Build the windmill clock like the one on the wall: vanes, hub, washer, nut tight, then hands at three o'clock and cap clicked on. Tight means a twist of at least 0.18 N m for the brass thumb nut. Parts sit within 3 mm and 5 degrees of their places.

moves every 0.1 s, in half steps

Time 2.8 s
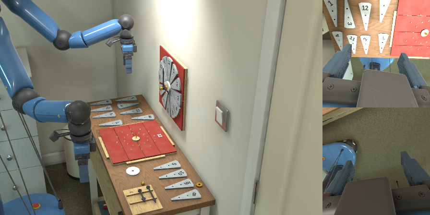C528 R430722544500600500519500402094e371681595 L453707734500600500519500402094e377671735

hold
L497502502
L493504504
R500498500 L482512513
L470524523
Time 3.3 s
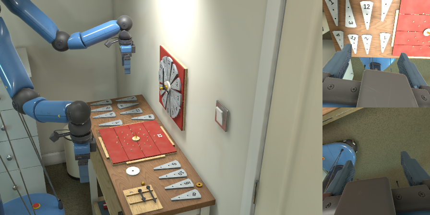C528 R430722544500600500519500402094e372681595 L451710736500600500519500402094e375673735

L453540538
L438552549
L430558554
L428558555
L436552548
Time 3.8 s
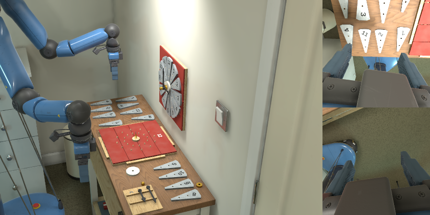C528 R430722544500600500519500402094e372681595 L433724750500600500519500402094e358685740

L450542537
L468528524
L482514513
L493506504
hold
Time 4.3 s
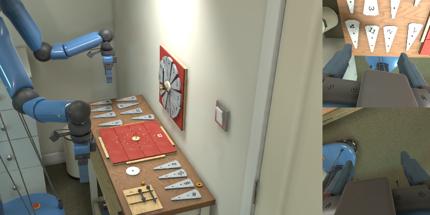C528 R430722544500600500519500402094e372681595 L427730754500600500519500402094e350689741

hold
hold
B501497501
B505490503
B510480506
B514470509
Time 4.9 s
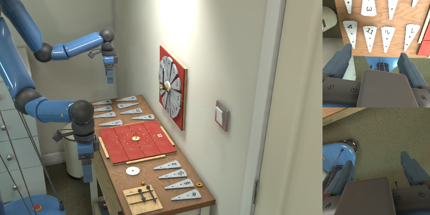C528 R434721541500600499520499402094e375681592 L429730752500600500520499402094e352689738

B518461511
B522454513
B525449515
B527445516
L499500503 B528443517
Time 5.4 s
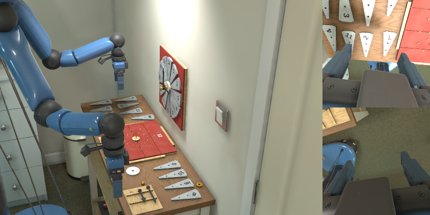C528 R461722523500600500525500403094e397681573 L444730733500600500525500403094e366689717

B529442517
B528443517
B527445516
B524449515
B521455513
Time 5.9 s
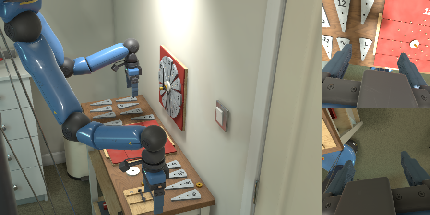C528 R489723507500600500531500405094e425681552 L460730716500600500531500405094e385689694

B518462511
B514471509
B510480506
B505490503
hold
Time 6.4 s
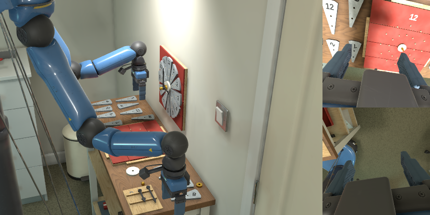C528 R504723500499600500534500406094e438681542 L469730708500600500534500406094e394689683

hold
hold
hold
hold
hold
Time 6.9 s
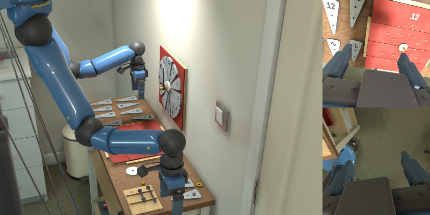C528 R503722501500600500534500406094e438681543 L467730709500600500534500406094e394689683

hold
hold
hold
hold
R498502501 L498504501
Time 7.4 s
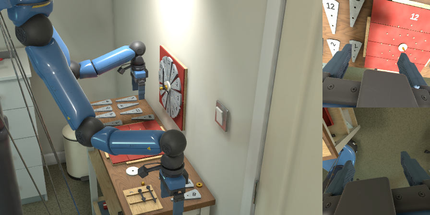C528 R503722501500600500534500406094e438681542 L468730709500600500534500406094e394689683

R500518500e500516500 L500516500e500516500
R502536499e500534500 L502532499e500534500
R502546499e500544500 L502546499e500544500
R500550500e498544501 L500552500e497544499
R498546501e498542501 L498546501e497542499
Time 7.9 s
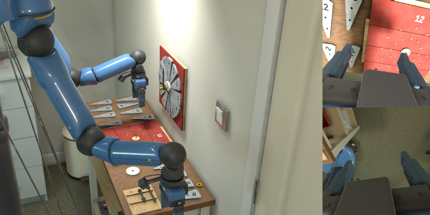C528 R504734500500600500534500406094e438690543 L468741708500600500534500406094e394697683

R498538501e500540500 L498538501e500540500
R500536500e502540499 L500536500e500540500
R500530500e502540499 L500530500e503540501
R500516500e502526499 L502514499e503528501
hold
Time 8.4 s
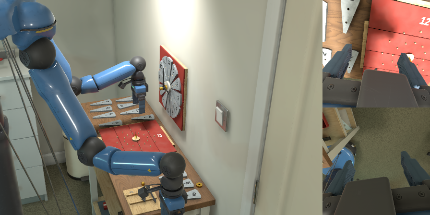C528 R503741501500600500534500406094e438700543 L468749708500600500534500406094e394708683

hold
hold
hold
R501502506 L494504501
R505504516500498500466 L485508502500500500466
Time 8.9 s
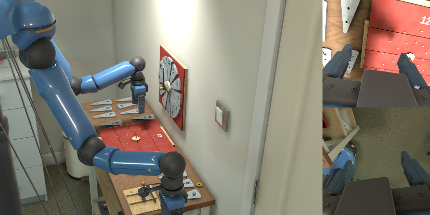C528 R504741501500600500534500406094e438700543 L467749708500600500534500406094e394708683

R512512539501496497500 L465516507500502500500
R521520566501496495500 L442524512
R528526593503494493500 L416532516500504500500
R533528609503492493500 L399538519
R535532617503490493500 L392540518500504500500
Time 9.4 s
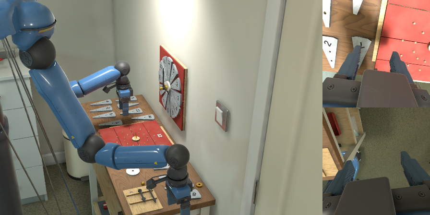C528 R510747521504600502538500408094e436704552 L449756712500600500531500405060e378713680

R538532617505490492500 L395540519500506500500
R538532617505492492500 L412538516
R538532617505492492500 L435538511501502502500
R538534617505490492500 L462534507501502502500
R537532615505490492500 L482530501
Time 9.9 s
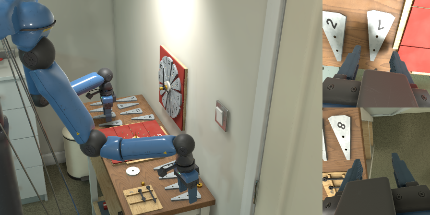C528 R521757557511599506547500412060e436706563 L428767715500600500528500404060e361715673

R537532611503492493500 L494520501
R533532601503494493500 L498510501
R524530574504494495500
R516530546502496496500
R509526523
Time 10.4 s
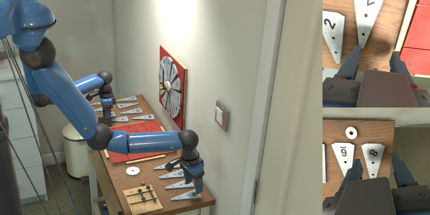C528 R528766579514599509552500415060e440704571 L427770716500600500528500404060e360715672

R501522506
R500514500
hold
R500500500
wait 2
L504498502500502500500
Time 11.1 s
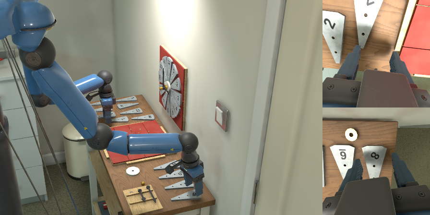C528 R528769579515599509552500415060e440704571 L427770716500600500528500404060e360715672

L509498506500504500500
L522498517500508500500
L536498529500514500500
L550498540500518500500
L558498547500522500500
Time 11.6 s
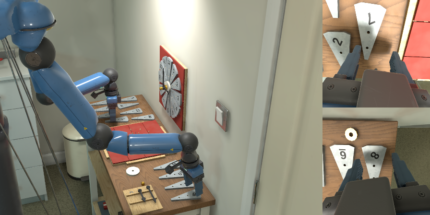C528 R528769579515599509552500415060e440704571 L435769722500600500518500402060e369715678

L554500542500520500500
L542500535500516500500
L525498522500510500500
L511498510
L504498502502502499500
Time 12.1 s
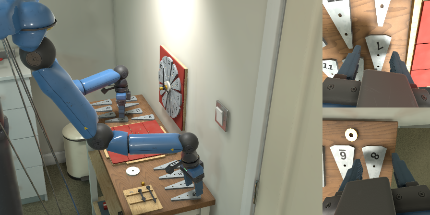C528 R528769579515599509552500415060e440704571 L445769730499600500505500400060e379712685

hold
hold
hold
L510500501
L522502501
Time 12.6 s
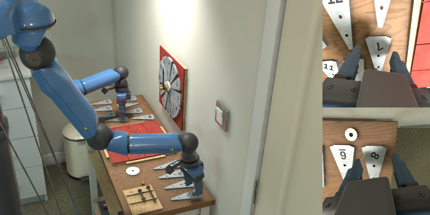C528 R528769579515599509552500415060e440704571 L445769730500600500505500400060e380712685

L528510500
L528520500
L516530500
L505534501499500498500
L500528500
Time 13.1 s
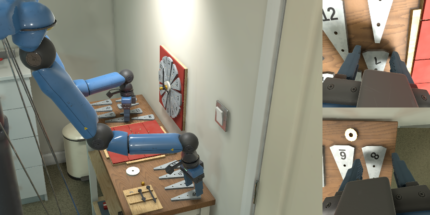C528 R528769579515599509552500415060e440704571 L451776730500600500505500400060e384710687

L500518500
L499508498
L499502498500500500484
hold
hold
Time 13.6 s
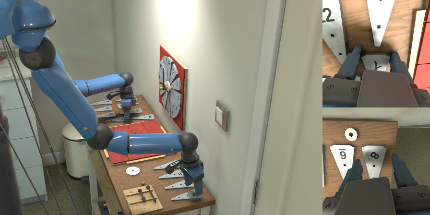C528 R528769579515599509552500415060e440704571 L451778730500600500505500400060e384710687

R500500500
hold
hold
hold
L500494500500498500500
L498482497500496500500
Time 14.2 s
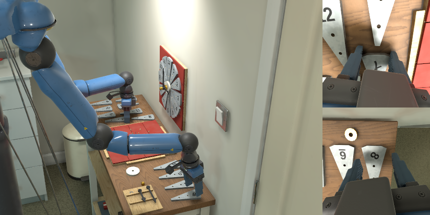C528 R528769579515599509552500415060e440704571 L451777730500600500506500400053e384710687

L494466490500484500500
L490460480500468500500
L487472466500446500500
L482486455498428501500
L480496447498420501500
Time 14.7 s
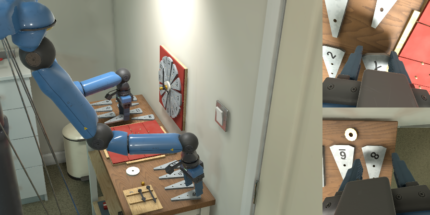C528 R528769579515599509552500415060e440704571 L448770721500600500551500414053e379712683

L480500447500416500500
L480500447500414500500
L479500445500412500500
L479500445500412500500
L479500445499412498500
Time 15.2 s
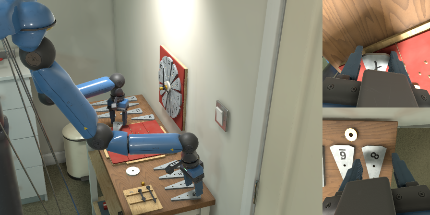C528 R528769579515599509552500415060e440704571 L442770706500600501598500480053e369715676

L477500446497412499500
L477500446498412501500
L480498447500412500500
L480500447500414500500
L479500445498414501500
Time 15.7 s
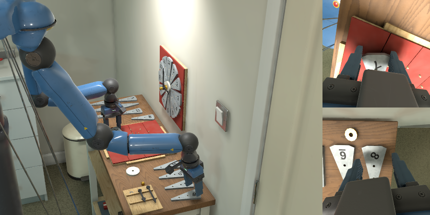C528 R528769579515599509552500415060e440704571 L436770691500600500581500559053e360715672

L480500447498416501500
L482500455500426500500
L486500464500442500500
L492500479499464498500
L495500491499482498500
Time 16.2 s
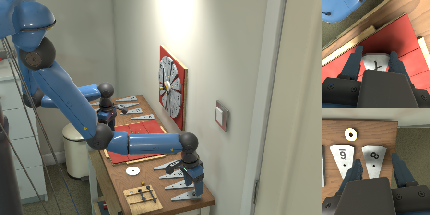C528 R528769579515599509552500415060e440704571 L433770681500600500540500591053e353715671

L498498497500492500500
hold
hold
L500500500
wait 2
R501494502501502497500 L498500501
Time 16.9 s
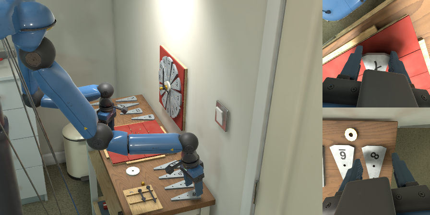C528 R528769579515598509552500414060e440704571 L432770681500600500537500593053e353715671

R504490502504508495500 L497500502
R508492505507520489500 L497502502
R514496508507530481500 L498506501500498500500
R518498510509538476500 L500510500
R519502512508540474500 L500514500
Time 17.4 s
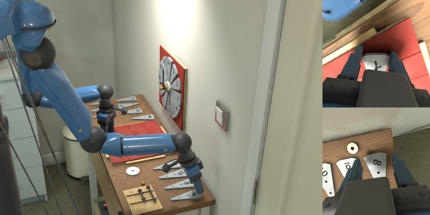C528 R532767581533594509528500404060e434707571 L432772681500600500536500593053e353715671

R515514510506532480500 L500512500
R509526506503522486500 L500508500
R504534502500510493500 L500504500
R502534499501504497500
R500526500
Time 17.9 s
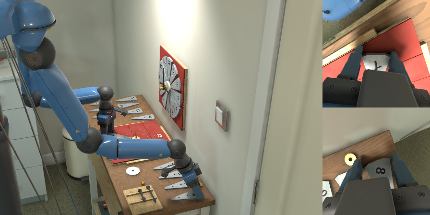C528 R534774582542591506514500401060e430708573 L432773681500600500536500593053e353715671

R500516500
hold
R500502500
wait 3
R500502500500498500484 L500500500500500500510
L500500500500500500506
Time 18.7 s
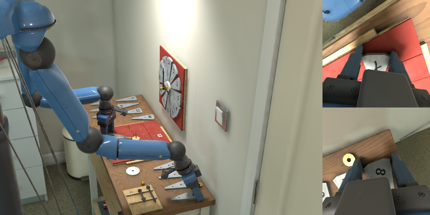C528 R534776582542591506514500401060e431708573 L432773681500600500536500593053e353715671

R500502500500500500500
hold
hold
hold
R500496500 L500496500
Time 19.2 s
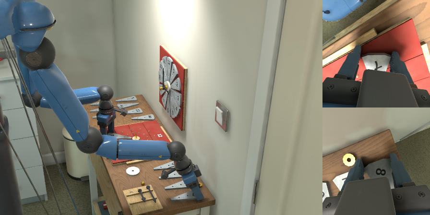C528 R534776582542590506514500401053e431708572 L432773681500600500536500593059e353715671

R500488500 L500488500
R495474503500498500500 L501482502
R482460509500492500500 L500480504
R458464523500482500500 L503484521500496500500
R432480541500470500500 L505492544500492500500
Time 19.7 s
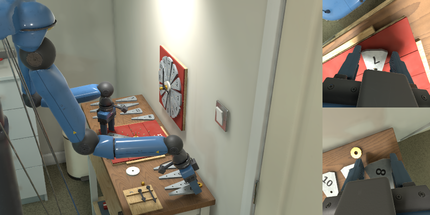C528 R529769584542591509521500402053e425710572 L432769683500600500535500594059e353715670

R413494557500460500500 L508498572500488500500
R401500569500454500500 L512502598500484500500
R397502576500450500500 L516500612500480500500
R398502578501450502500 L517500618500478500500
R402500582501450502500 L517500621503478501500
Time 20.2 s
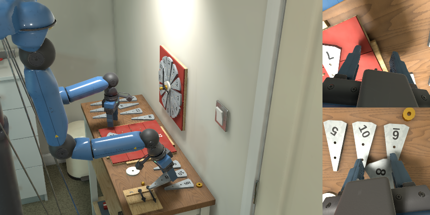C528 R505768601536590523556499417053e404715572 L435769706500600499522501598059e365715674

R406500585500448500500 L517500621503478501500
R410502587500448500500 L517498621500480500500
R412502590501450502500 L517498621500480500500
R417500595501450502500 L517500621503478501500
R421500597501448502500 L518500620503478501500
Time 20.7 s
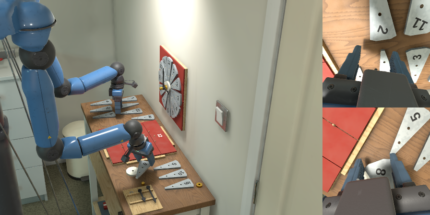C528 R478768627519591538590499457053e395715570 L440769743500600499499501600059e381711690

R424500599501448502500 L517498609502480499500
R428500604501450502500 L513498591502484499500
R430500605501450502500 L509498562502490499500
R434500608502448499500 L506498534502494499500
R439500612502448499500 L501498513
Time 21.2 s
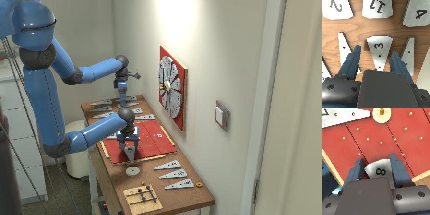C528 R458769656499591542600499505053e401715575 L443769764500600499486501599059e390703705

R443498614501450502500
R446498619501450502500
R450500622500450500500
R458498612500454500500
R466498598500460500500
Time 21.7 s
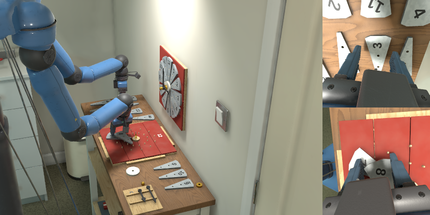C528 R443769687479591537587500550053e413709598 L443769765500600500486500599059e390703705

R476498573500472500500 L500500500
R487496541500486500500
R496496516500494500500
R499498505
hold
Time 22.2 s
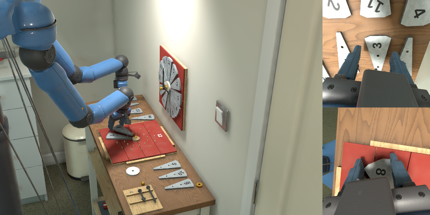C528 R439769698474591533579500562053e417704609 L443769765500600500486500599059e390703706

hold
hold
L490500499
R499500503500498500500 L479500496
R499502503 L471508494
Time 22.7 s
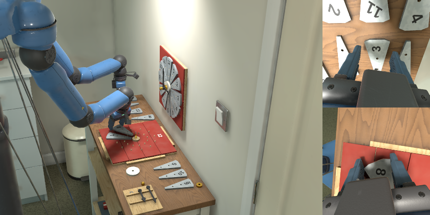C528 R439769698474591533578500562053e417703609 L440770764500600500486500599059e388704705

R498504501 L471518494
R499510498 L482530497
R500514500 L495536499
R501512502 L500530500
R500508500 L502518499
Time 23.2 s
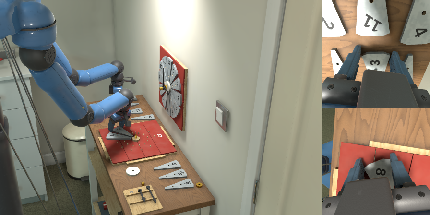C528 R439772698474591533578500562053e417703610 L437777764500600500486500599059e386705703

L500508500
L500502500
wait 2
R500502500500500500510 L500502500500500500485
R500502500500500500506
hold
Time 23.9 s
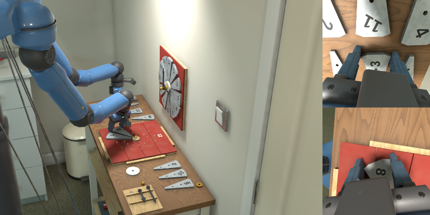C528 R439772698474591533578500562053e417703610 L437778764500600500486500599059e386705704

hold
hold
hold
R500500500
R500494500 L500496500
R500484500 L501486497500502500500
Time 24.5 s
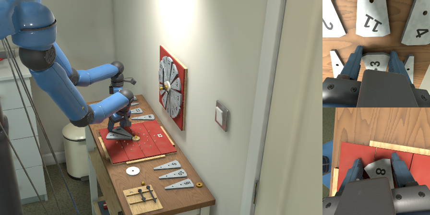C528 R439771698474591533578500562059e417703610 L437778764500600500486500599053e386705704

R502460496500502500500 L504464491500510500500
R507442489500508500500 L505446478500522500500
R520442467499520498500 L511436461500542500500
R536452443495532496500 L517440443499562503500
R551472422491546496500 L521456431499576503500
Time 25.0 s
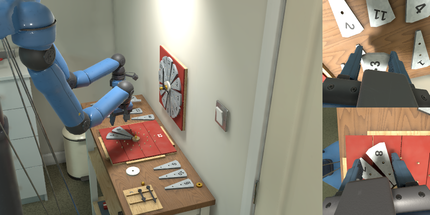C528 R445757689482592535589499546059e415707602 L440763754500600500525500597053e384708698

R563490406491556496500 L525478424500582500500
R569498398489562497500 L526492423499584498500
R571500397487564498500 L525498424498584501500
R569502398488562500500 L525500424498584501500
R569502398488562500500 L526500426500584500500
